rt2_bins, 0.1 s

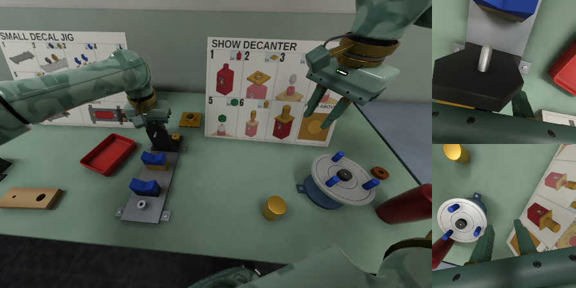R 394 -321 983, 0 0 -100, 97 23 0, 34. L 600 52 839, 1 0 -100, 36 93 0, 25. Base. Camera 213 -24 1208, 60 -19 -77, -31 -95 0

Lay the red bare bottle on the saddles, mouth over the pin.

0 128 128 128 128 128 128 176 128 128 128 128 128 120 217 128 128 128
